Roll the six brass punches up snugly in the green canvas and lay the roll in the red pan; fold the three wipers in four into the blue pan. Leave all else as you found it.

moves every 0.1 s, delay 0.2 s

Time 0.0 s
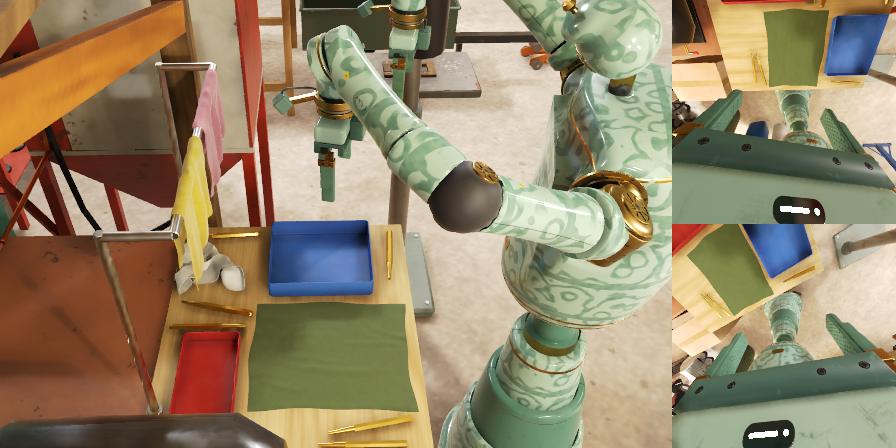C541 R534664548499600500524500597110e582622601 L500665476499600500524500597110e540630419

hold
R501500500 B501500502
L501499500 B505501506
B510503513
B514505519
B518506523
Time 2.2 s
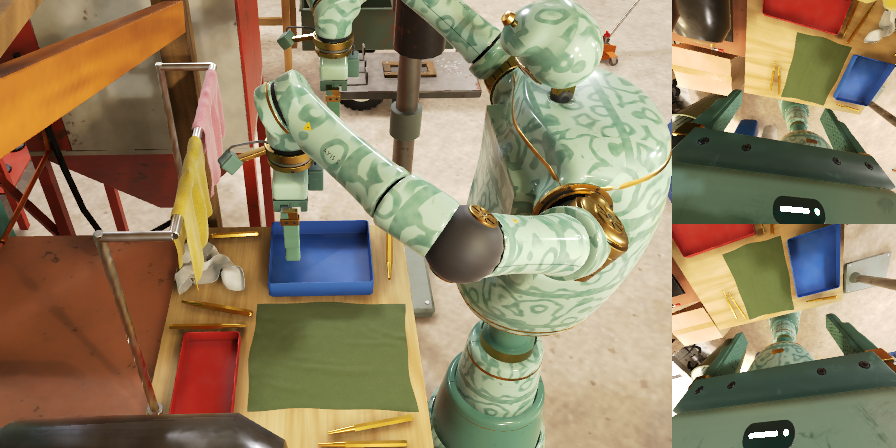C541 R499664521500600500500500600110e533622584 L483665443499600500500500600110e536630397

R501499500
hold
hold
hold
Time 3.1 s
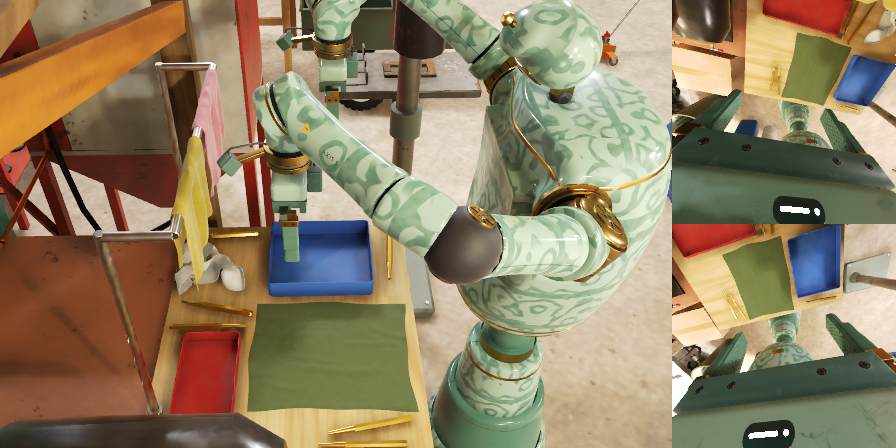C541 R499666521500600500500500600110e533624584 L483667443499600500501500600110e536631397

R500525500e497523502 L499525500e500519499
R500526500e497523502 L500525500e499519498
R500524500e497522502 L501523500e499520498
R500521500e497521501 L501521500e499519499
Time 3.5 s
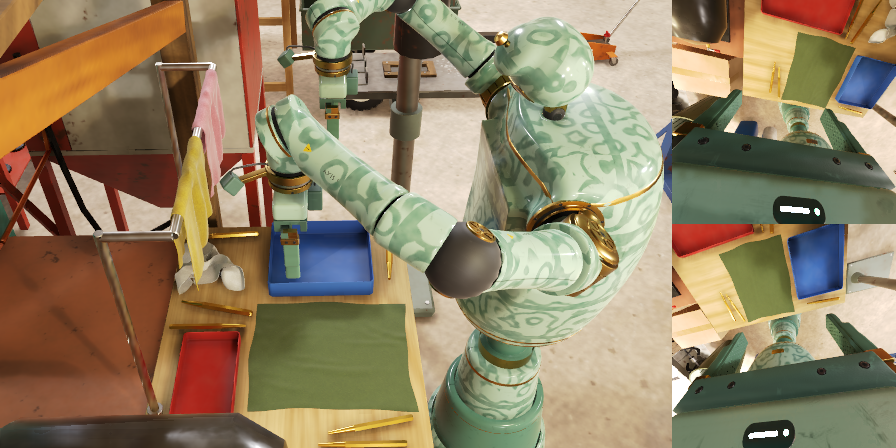C541 R499676521500600500501500600110e532634585 L483677443499600500501500600110e536639397

R500520500e497520501 L500520500e499518499
R501519500e497520501 L500519500e499518499
R501517500e498519501 L500517500e499517500
R500518500e497520501 L500519500e499518500
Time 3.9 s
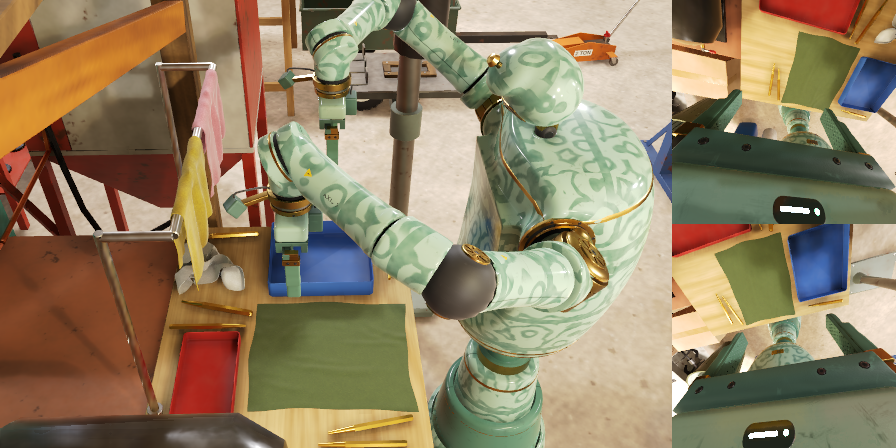C541 R499687521500600500501500600110e530643585 L483688443499600500500500600110e536648396

R500520500e497521501 L501521500e498519499
R500521500e497521501 L501520500e498520499
R501522500e496522502 L500521500e498520498
R501520500e496521502 L500521500e498519499
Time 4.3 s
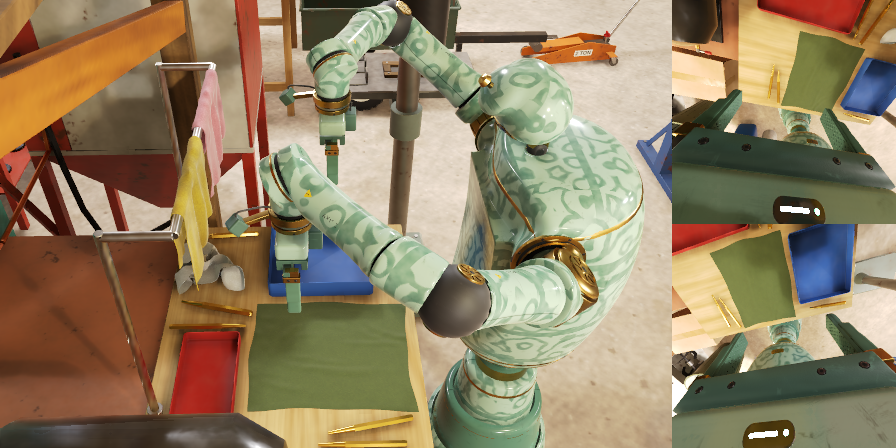C541 R498696521500600500500500600110e529653586 L483697443499600500500500600110e535656395

R500520501e496521501 L501520501e498519498
R500520501e496521502 L501519500e498519498
R501519500e495521502 L501519500e498519498
R501519500e495521501 L501520500e496522497
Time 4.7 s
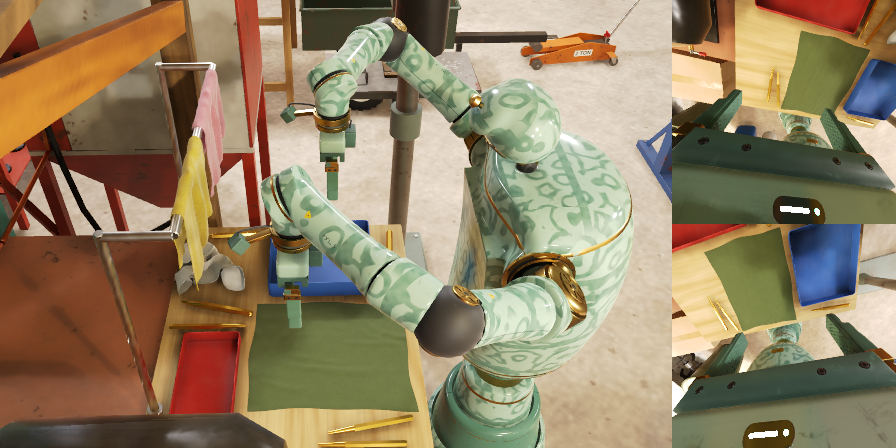C541 R498705521500600500501500600110e527662587 L482707443499600500501500600110e535665394

R501518500e496520501 L501518500e496523497
R501514500e497518500 L501514500e499518499
R502509500e498513500 L501508500e502508500
Le502502500
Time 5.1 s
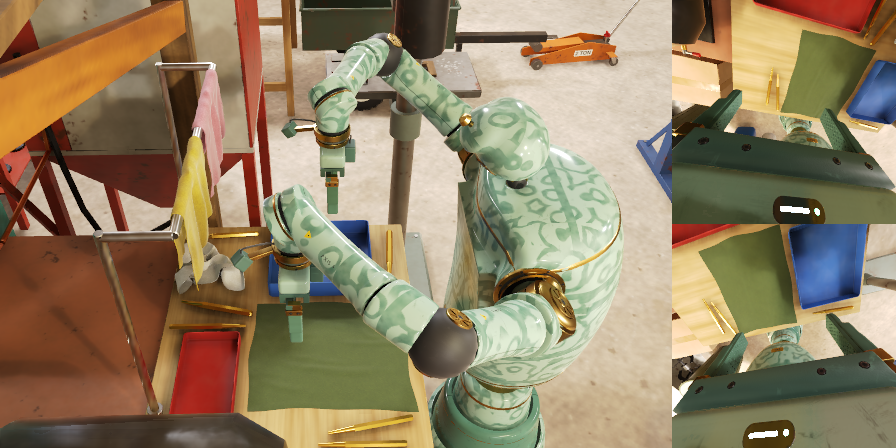C541 R499712521500600500501500600110e526671588 L483714443499600500501500600110e534674393

R502500500 L502500500
hold
hold
hold
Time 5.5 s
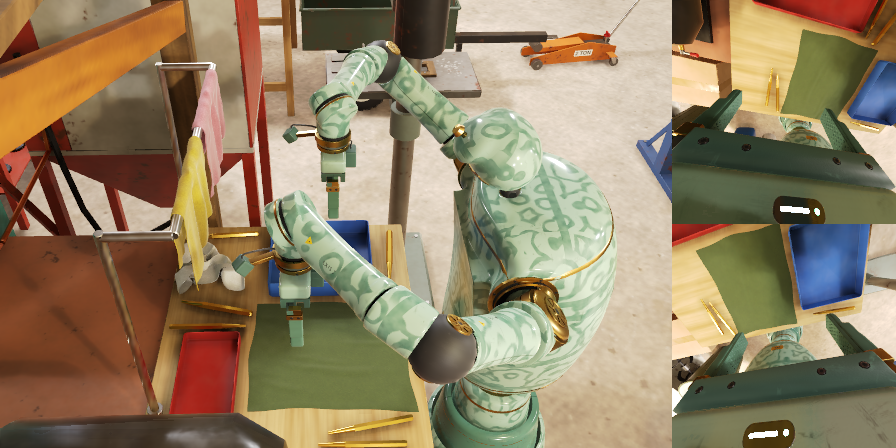C541 R499714521499600500501500600110e525672588 L483715443499600500501500600110e534674393

L506511500500499500495
L513522500500498500489
L515525499500498500500
L515525500500498500495
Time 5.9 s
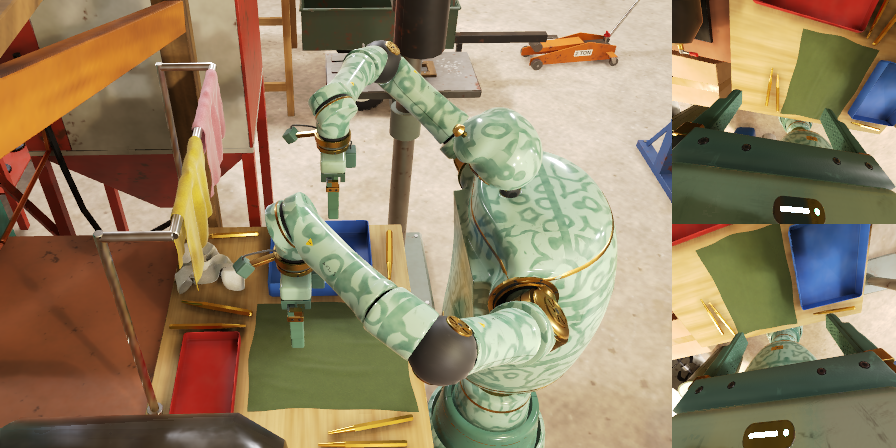C541 R499714521500600500500500600110e525672588 L485719443499600499500501600099e535676391

L514525501500498500500
L514525500500498500494
L515525500
L515524500501499500495
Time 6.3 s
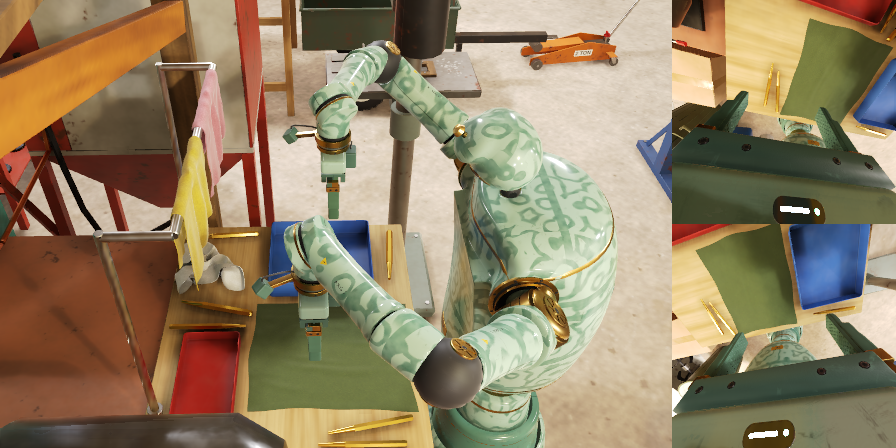C541 R499714521500600500500500600110e525672588 L491730443499600499496501600088e536681386

L514524500501498500500
L514525500500498500495
L515525500500498499500
L515524500500498499494
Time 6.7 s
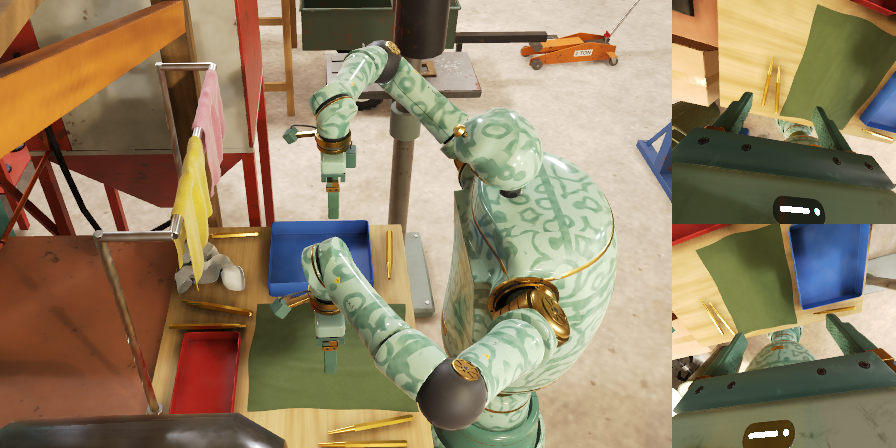C541 R499714521500600500500500600110e525672588 L497741443499600500494500600078e537687382

L515525500500498500500
L514524500500498500495
L514525500
L515525500500498500494
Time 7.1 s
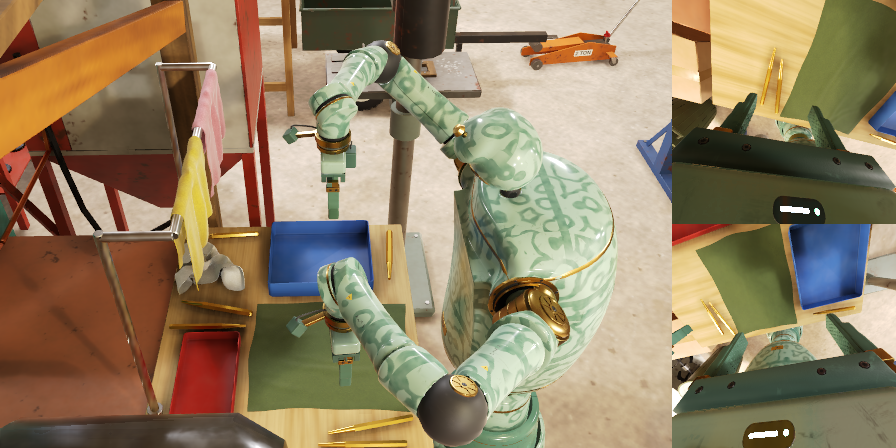C541 R499714521500600500500500600110e525672588 L503753443499600500491500600067e537692379

L515524501
L514524501500498500495
L514525500500498500500
L515524500501498500494
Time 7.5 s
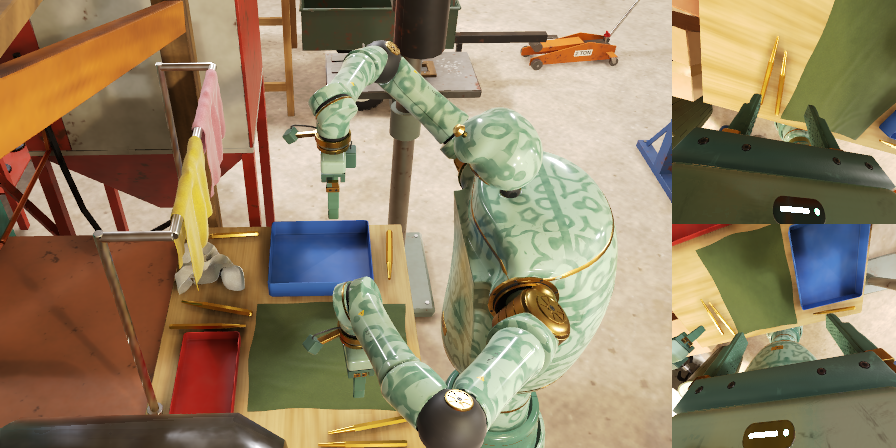C541 R499714521500600500500500600110e525672588 L509764443499600500488500599056e537697377

L515525500
L515525500500498500495
L514524500
L513522500500498499500
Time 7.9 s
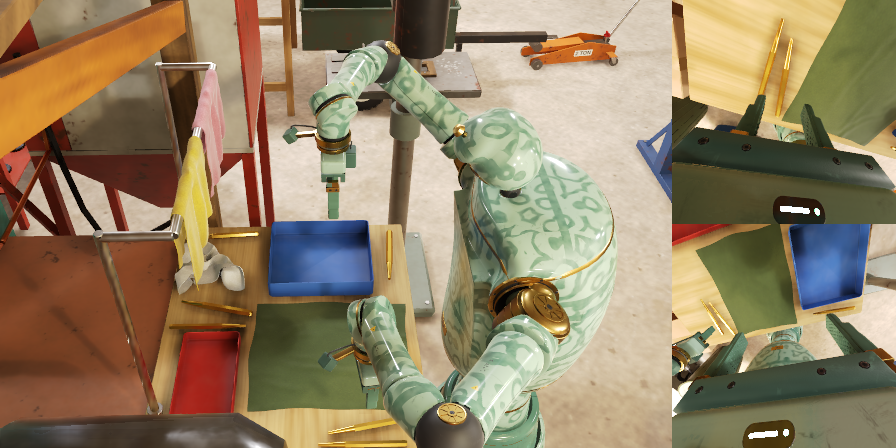C541 R499714521500600500500500600110e525672588 L516776443499600500485500599045e537703376

L509513500
hold
hold
hold
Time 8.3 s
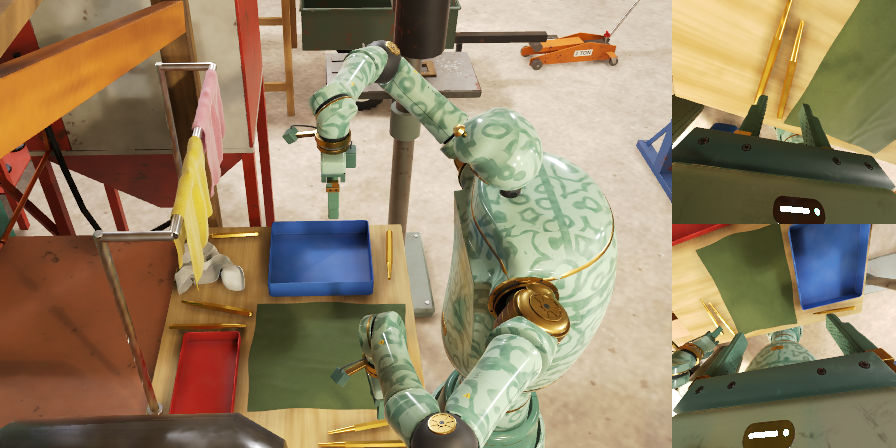C541 R499714521500600500500500600110e525672588 L520783443500600500483500598045e536706375

hold
L499508500500500501497
L499516501500500501496
L499518501
L499518500500499500497
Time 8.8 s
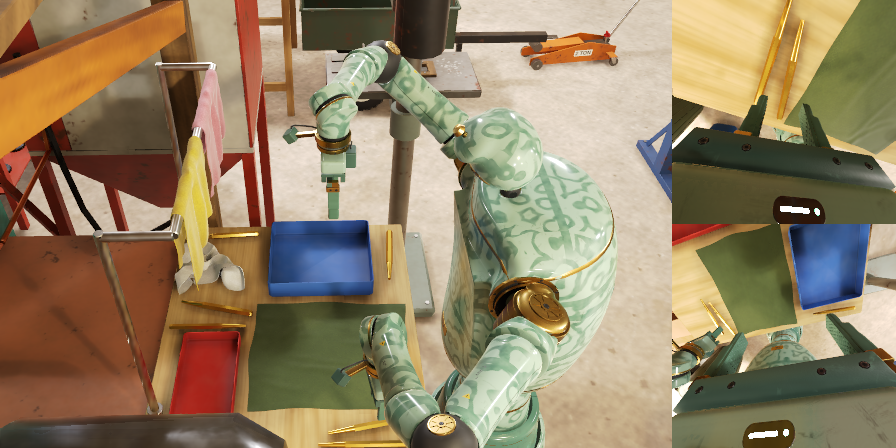C541 R499714521500600500500500600110e525672588 L520787443499600500483500598041e535709376

L499518500
L499518501
L499518501
L499517500500500500496
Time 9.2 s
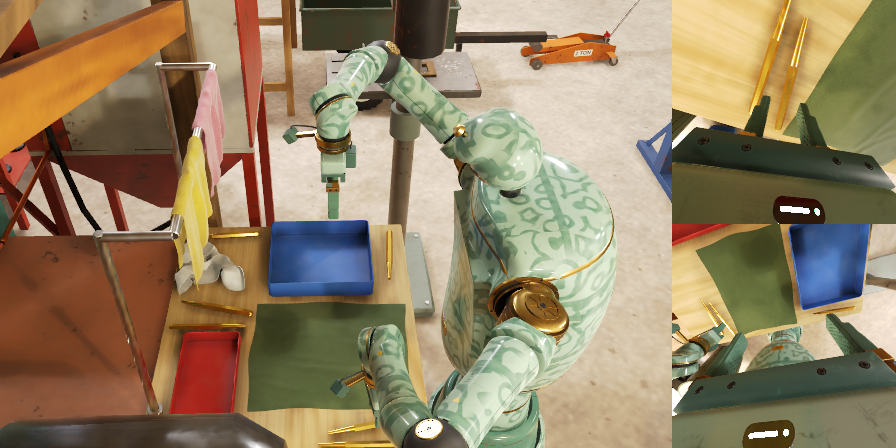C541 R499714521500600500500500600110e525672588 L519795443500600500482500598038e533713377

L499517500
L499516501
L500510501
hold
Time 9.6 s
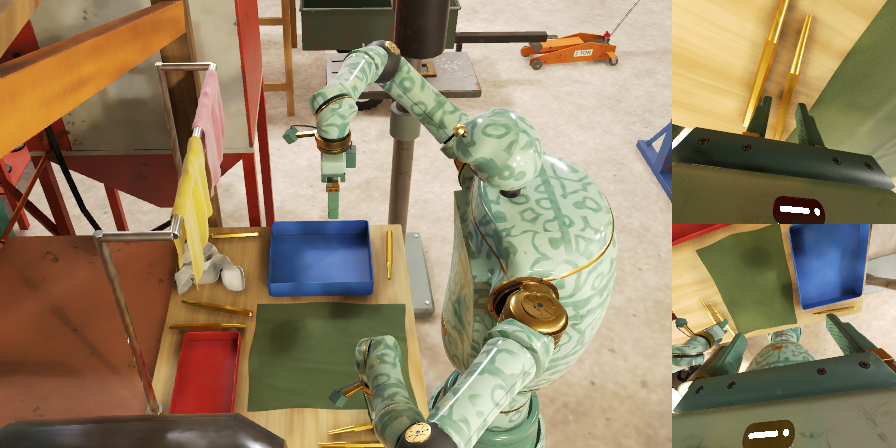C541 R499714521500600500500500600110e525672588 L518802443500600500482500598034e531718379

hold
L500499500500499500500
hold
L500500500500500500488
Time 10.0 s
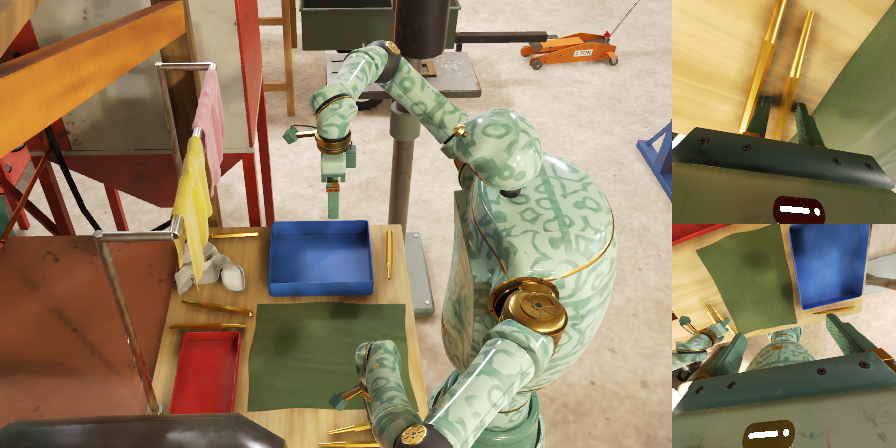C541 R499714521500600500500500600110e525672588 L518804444500600500481500598034e531719379

L500501501
L500502501500500500481
hold
hold
hold
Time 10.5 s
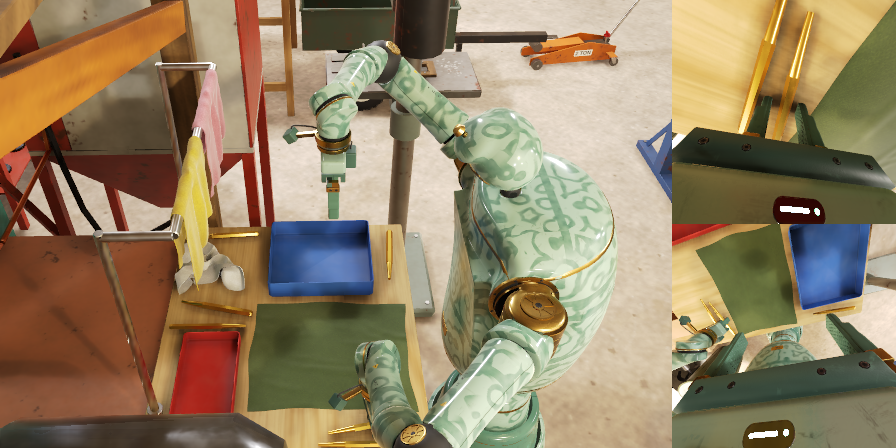C541 R499714521500600500500500600110e525672588 L518804444500600500481500598026e530719379

hold
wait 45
L500501500500500500492
L500501500500500500492
L500501500500500500493
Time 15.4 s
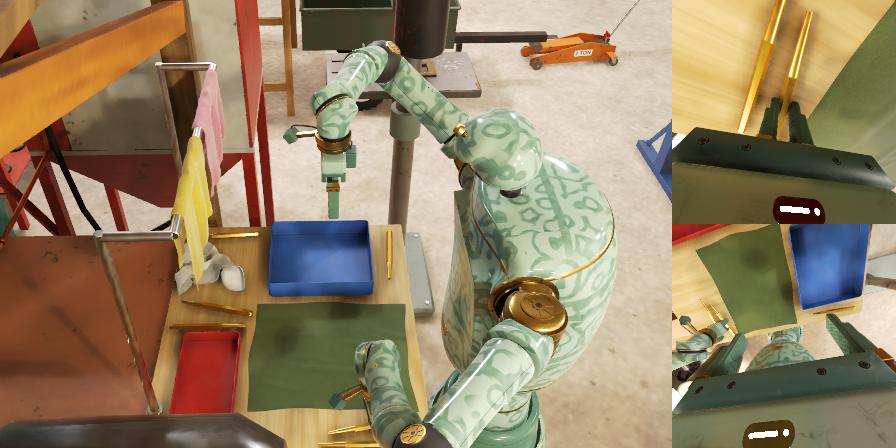C541 R499714521500600500500500600110e525672588 L518804444500600500481500598015e530719379

hold
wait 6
L500492500500502500500
L499483501500504500500
L499478503500504500500
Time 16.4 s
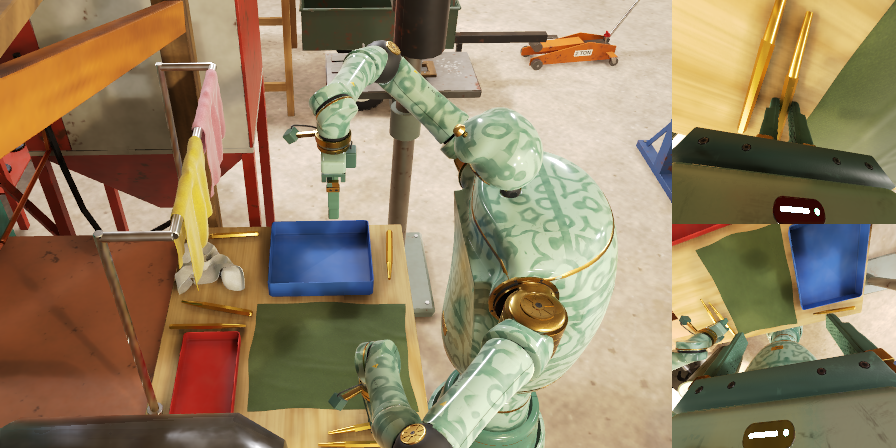C541 R499714521500600500500500600110e525672588 L518803444500600500482500598014e531718379

L499479504500504500500
L498484504500505500500
L498489505500506500500
L497495505500509500500e495493504
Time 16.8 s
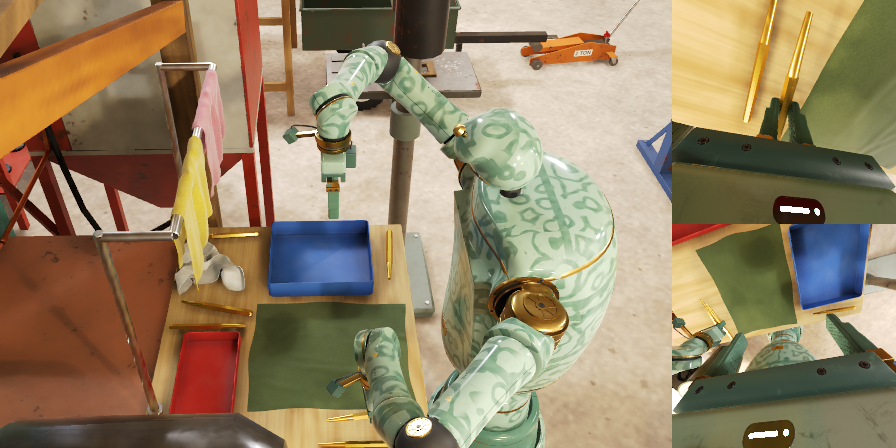C541 R499714521500600500500500600110e525672588 L517794445500600500489500599014e531713379

L497498506500514500500
L497499507500516500500
L496499507500516500500
L495499507501516500500
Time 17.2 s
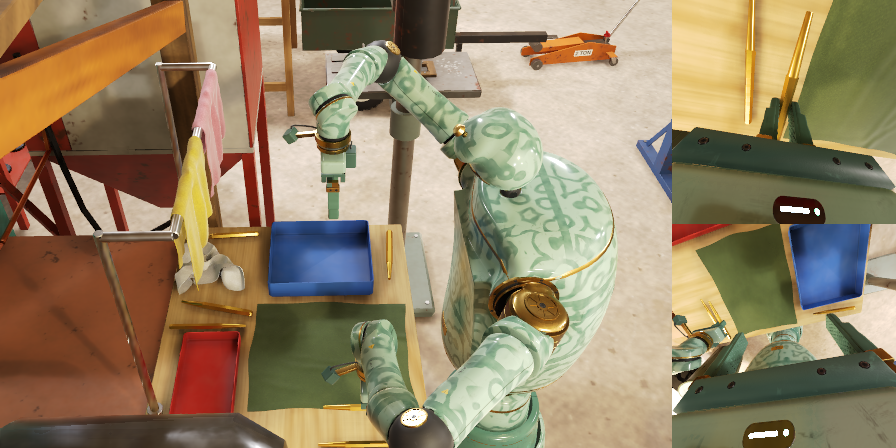C541 R499714521500600500500500600110e525672588 L516793448500600500512500599014e528711382

L495500508501517500500
L494500509500517501500
L493499510500516501500
L492499510500516500500
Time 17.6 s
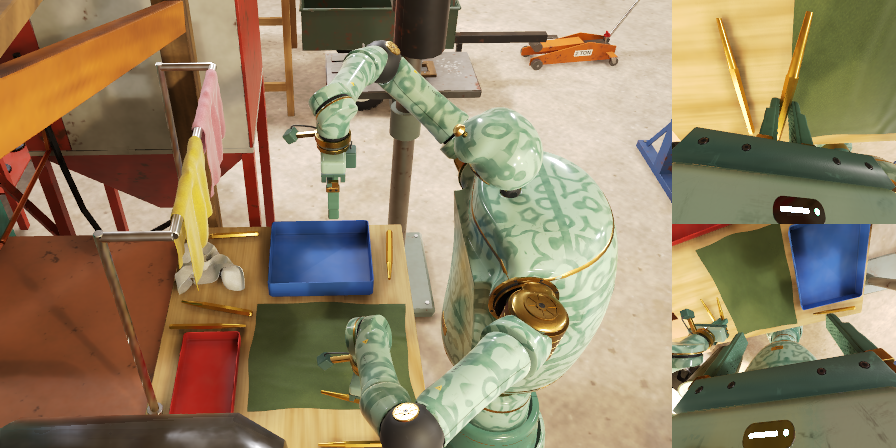C541 R499714521500600500500500600110e525672588 L513793452500600500537500593014e525712385

L492499511500516500500
L492499512500516500500
L491500512500516500500
L491500513501516500500
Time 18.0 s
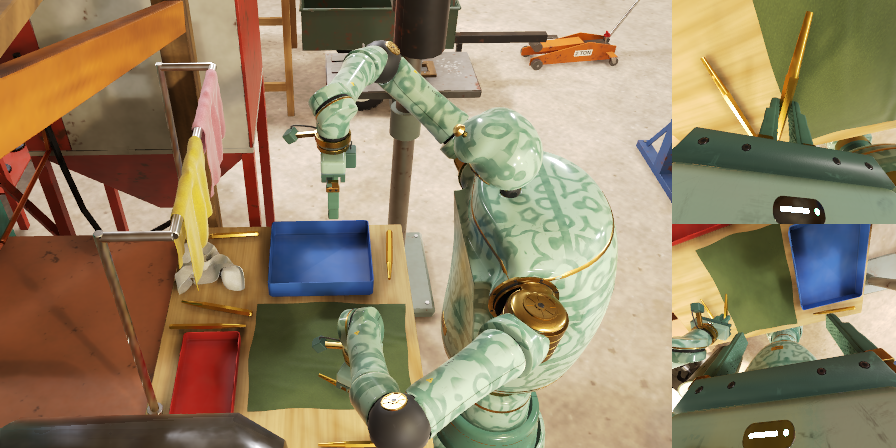C541 R499714521500600500500500600110e525672588 L510793457500600500556500583014e521713390

L490500514501516501500
L489500514500516501500
L489500515500516500500
L488499516500516500500
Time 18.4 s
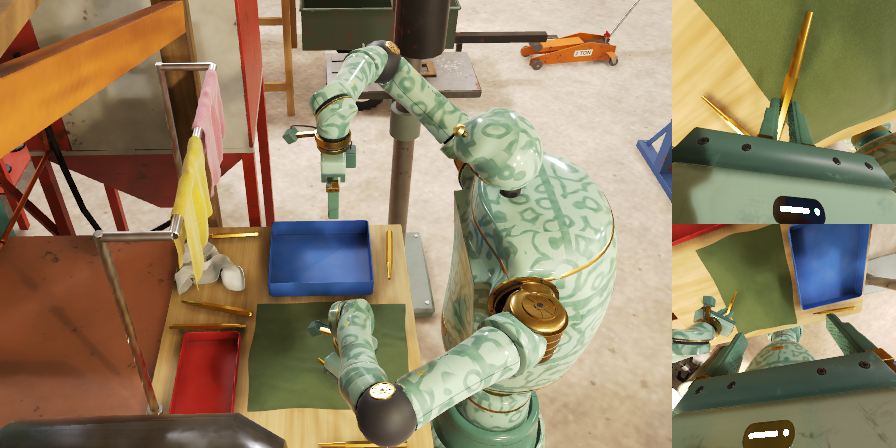C541 R499714521500600500500500600110e525672588 L505794463500600500575500566014e517714395

L488500516500516501500
L487500517501516501500
L487500518501516500500
L486501519500516500500
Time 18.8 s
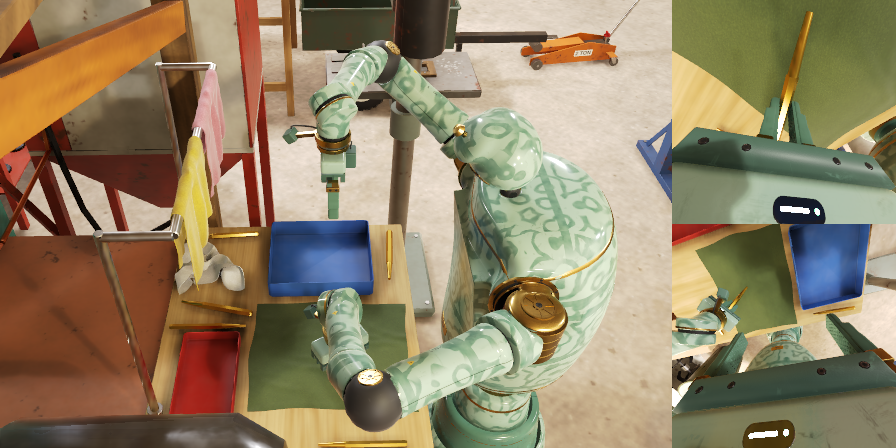C541 R499714521500600500500500600110e525672588 L499794470500600500589500545014e512716402

L485501519500516501500
L485501519500516501500
L485500520500516500500
L485501521500517500500
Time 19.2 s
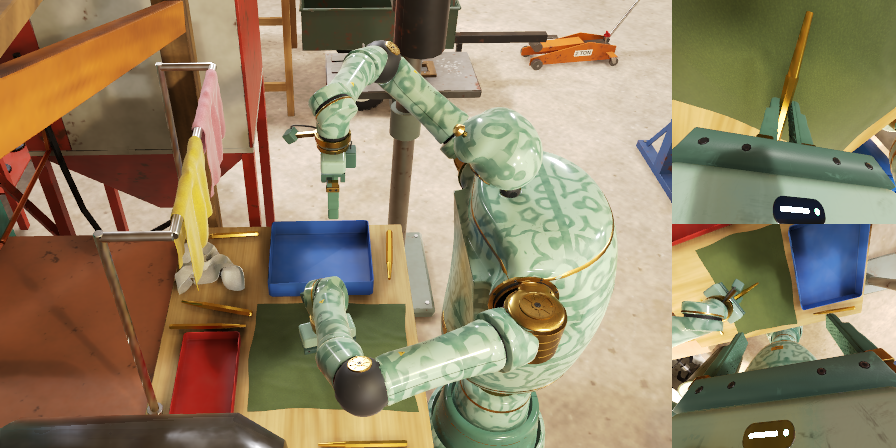C541 R499714521500600500500500600110e525672588 L493795479500600500598500521014e509718411

L485501520501516501500
L490500512501509501500
hold
L501499500
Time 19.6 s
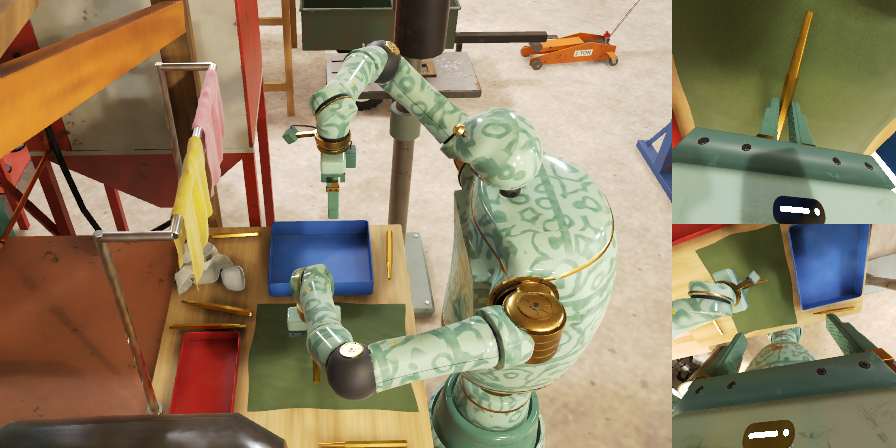C541 R499714521500600500500500600110e525672588 L487796487501600500600499500014e506721419

L501499500
L501500501
L502505504
L504510506
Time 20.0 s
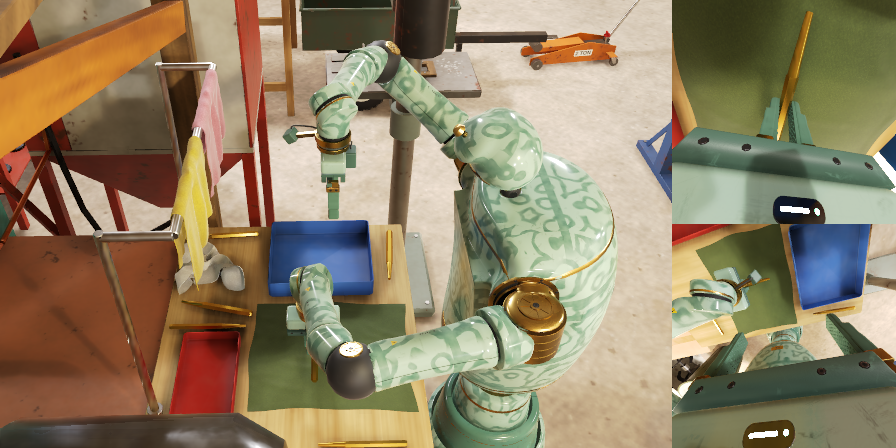C541 R499714521500600500500500600110e525672588 L487796487500600501600500500014e506721419

L504511506
L503509505
L502507502
L501506500
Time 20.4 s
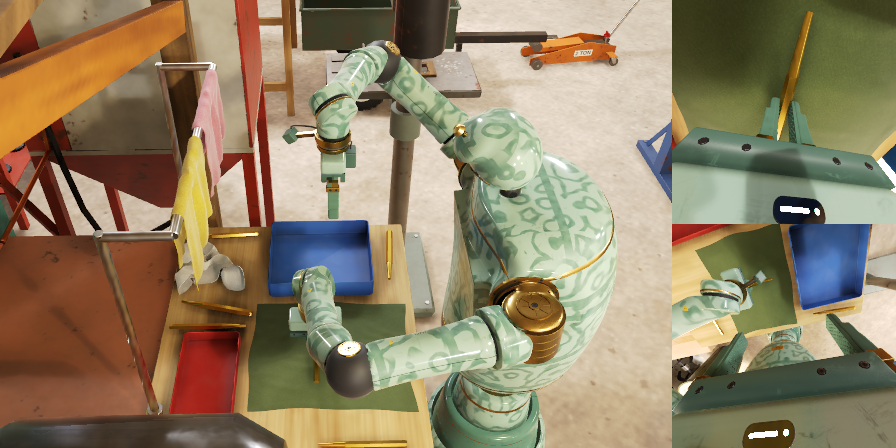C541 R499714521500600500501500600110e525672588 L489801489500600501600500500014e506725422

L500505500
L501503500
hold
hold
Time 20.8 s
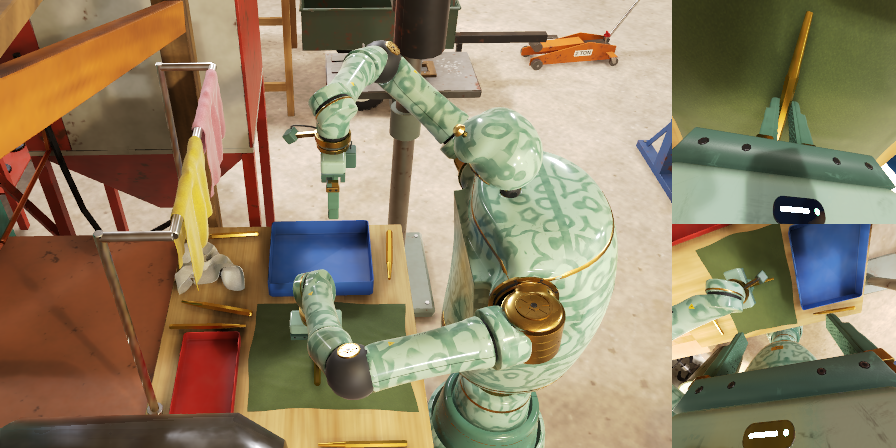C541 R499714521500600500500500600110e525672588 L489803490500600501600500500014e506726422

L500499500
hold
hold
hold
L501499500500501500507
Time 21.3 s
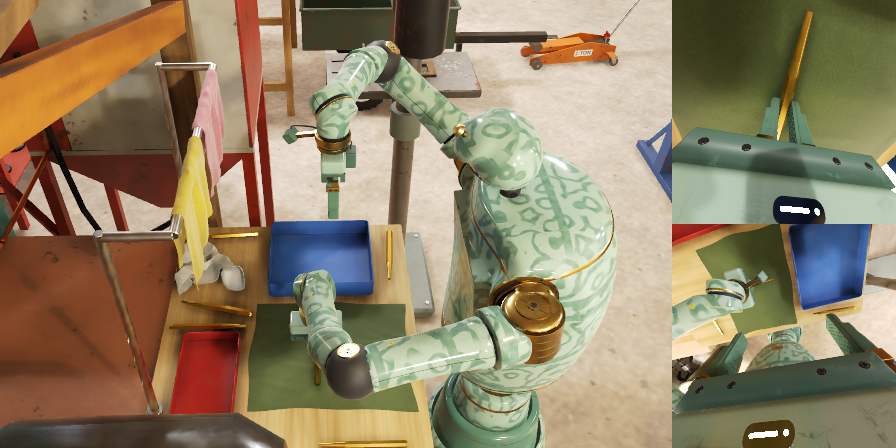C541 R499714521500600500500500600110e525672588 L489803490500600501600500500014e506726422

hold
L500500500500500500510
L500500500
hold
hold
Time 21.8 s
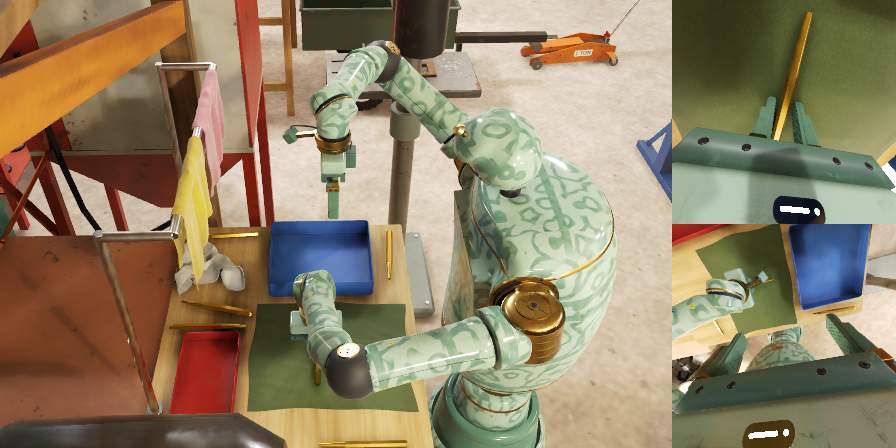C541 R499714521500600500500500600110e525672588 L489803490500600501600500500024e506726422

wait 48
L501489499
L501479499
L501479499
L502484498500499500503
L502489497500493500500
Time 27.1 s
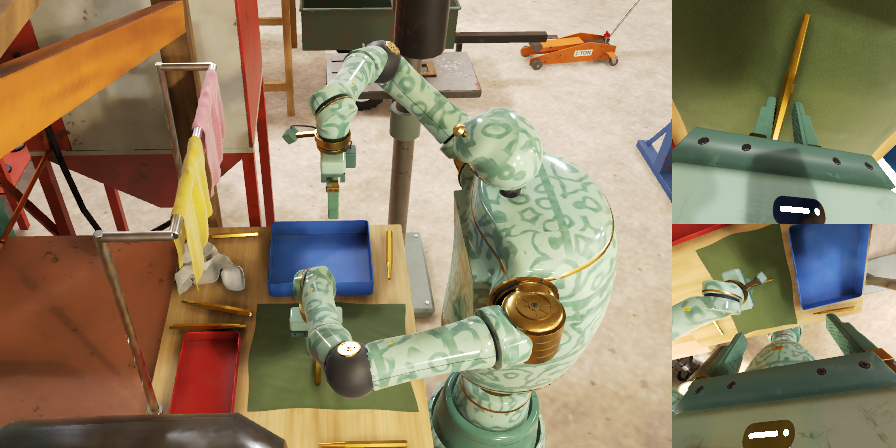C541 R499714521500600500500500600110e525672588 L489797489500600501600500500024e506722421

L503494496500487500500
L503497495500485500500
L504497494499484500500
L505497492499484499500
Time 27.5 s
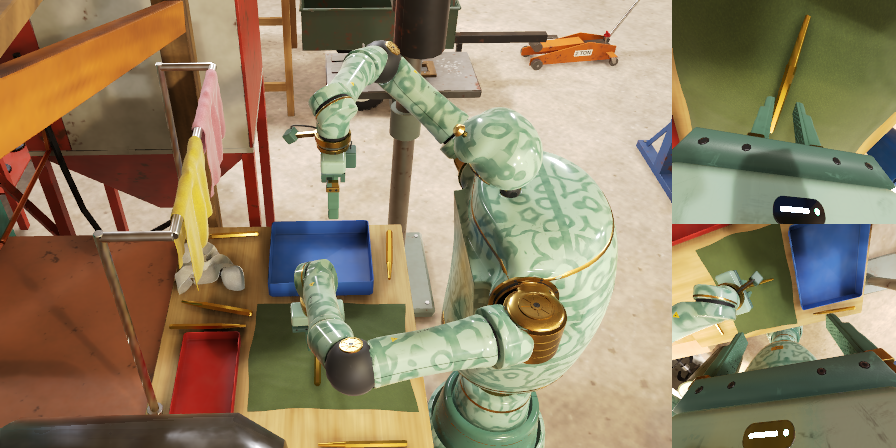C541 R499714521500600500500500600110e525672588 L490794488500600501599500513027e506719419

L505497491500485499500
L505497490500485500500
L506498488500484500503
L507498487500484500500
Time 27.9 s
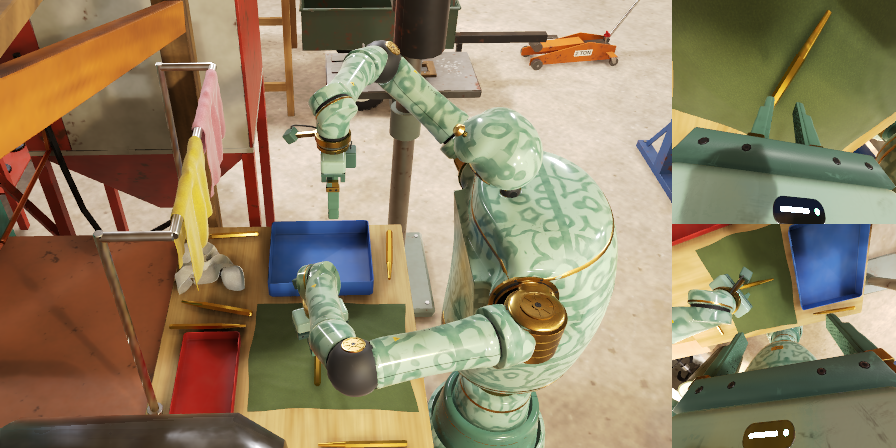C541 R499714521500600500500500600110e525672588 L492793484500600500593500536027e507716416

L507498486500485500500
L508498485500485500500
L509498483500484500504
L509498482500484499500
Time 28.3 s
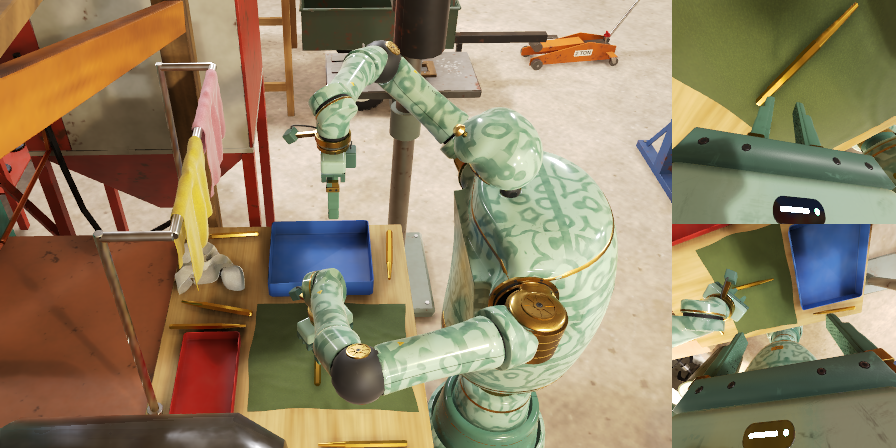C541 R499714521500600500500500600110e525672588 L495792477499600501580500560027e509713410

L510499481499485499500
L510498480499485500500
L510498479500484500500
L512499477500484499500
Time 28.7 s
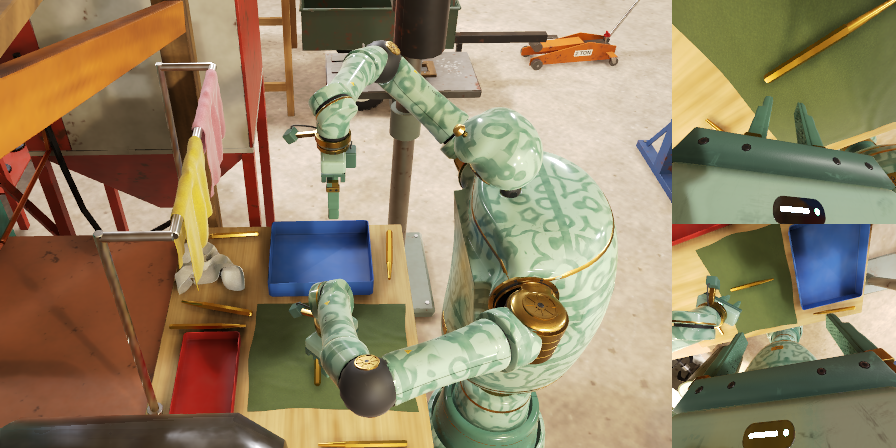C541 R499714521500600500500500600110e525672588 L498791469499600500563500578031e513711402

L512499476500485500503
L512499475499485500500
L513499474499485499500
L513499473500485500500
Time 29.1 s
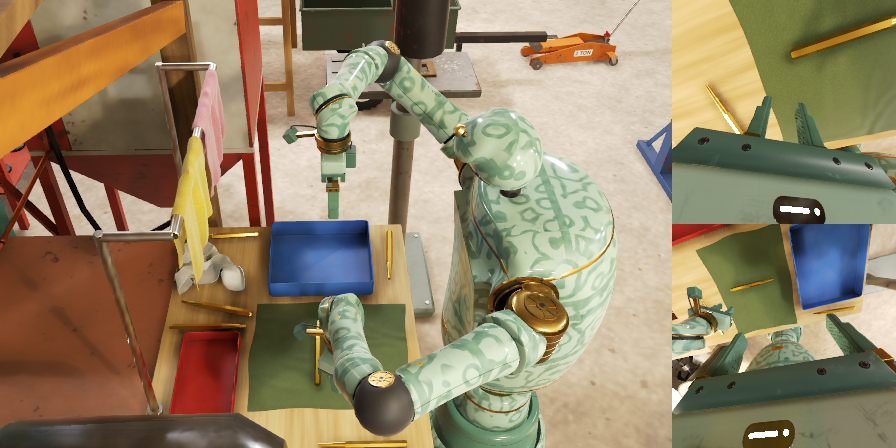C541 R499714521500600500500500600110e525672588 L503791459499600501545500589034e519709392

L513499472500484500500
L514500471499484499500
L515500470499485500500
L515499469500485500500
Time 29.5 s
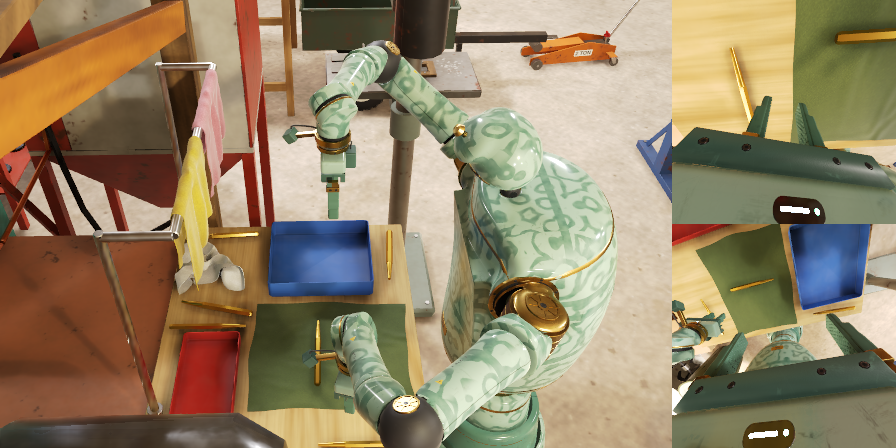C541 R499714521500600500500500600110e525672588 L508791447499600501522499598034e530709380

L515499470500485499500
L510500481500491500500
hold
L500500500499500499500
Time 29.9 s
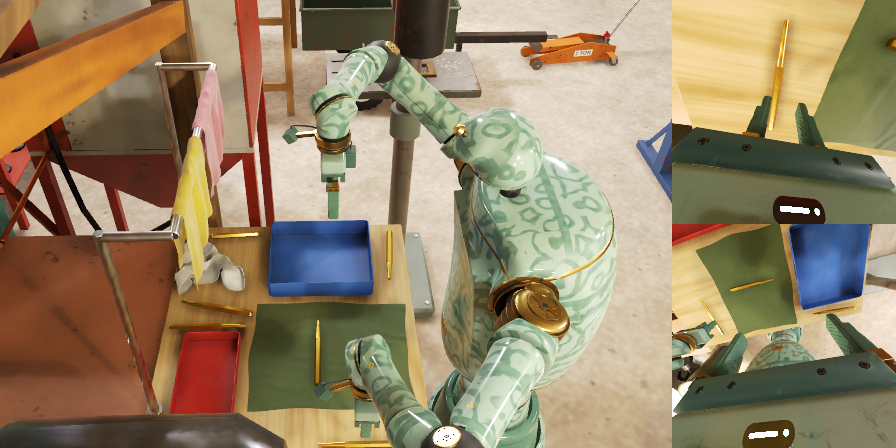C541 R499714521500600500500500600110e525672588 L514791434499600501500499600034e543711371

hold
hold
hold
hold
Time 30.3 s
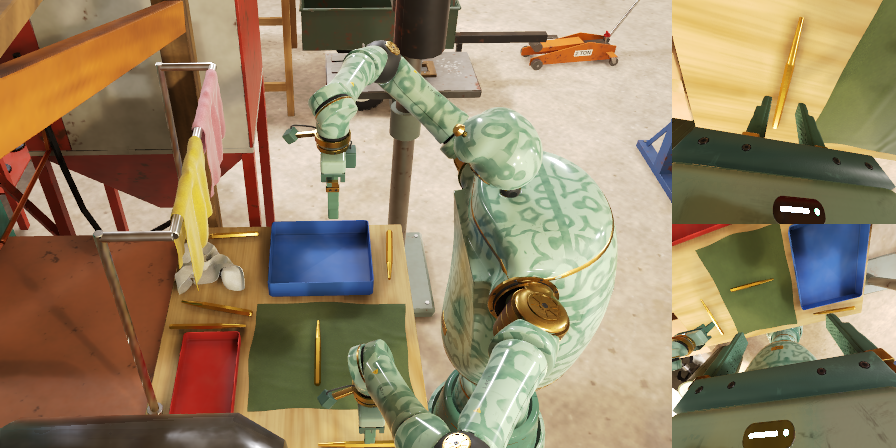C541 R499714521500600500501500600110e525672588 L514791433500600500499500600034e542711371

hold
R501501499499500499500
R503502498497500497500
R505504496494500496500e499506507
R507506495491501494500e499507508
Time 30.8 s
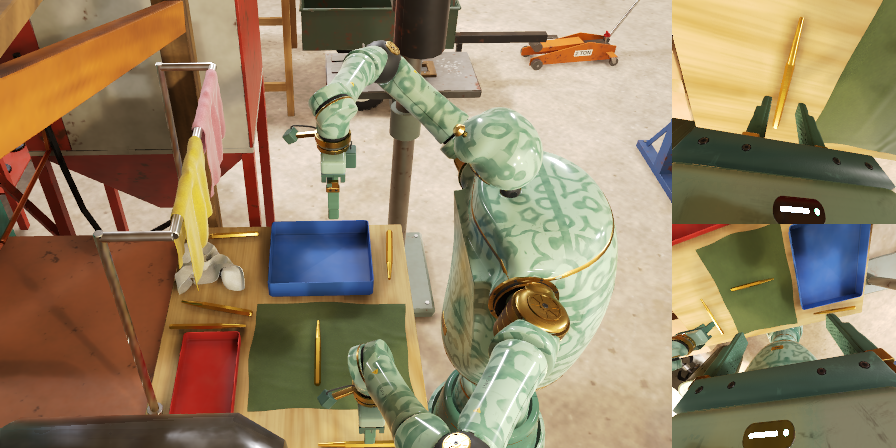C541 R499714521501600499500501600110e525673588 L514791433500600500499500600034e542711371

R509506493489502492500e498511511
R511505491487502490500e498514514
R513504489484503488500e498516515
R515503487482505486500e499519518
